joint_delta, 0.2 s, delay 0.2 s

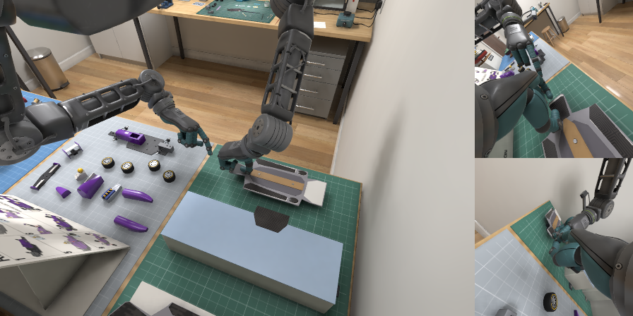R joints -26 14 -73 102 -74 -91 70, 117 -24 909, 18 -42 -89, 98 5 18, 0, tips 33 78 95, 29 110 121, 6 40 64, -10 38 58. L joints 62 5 -118 77 104 -68 -117, 267 -18 883, 1 -1 -100, 100 -9 1, 16, tips 17 -26 106, 17 -69 108, 6 -44 74, -10 -40 66. Torso joints 730. Base. Camera 468 -461 1470, -27 62 -74, 92 38 -2

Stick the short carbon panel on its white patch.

Rt500500500i500499500m500500500r500500500 L494496501484500498492501t500500500i500500500m500500500r500500500 B500500500
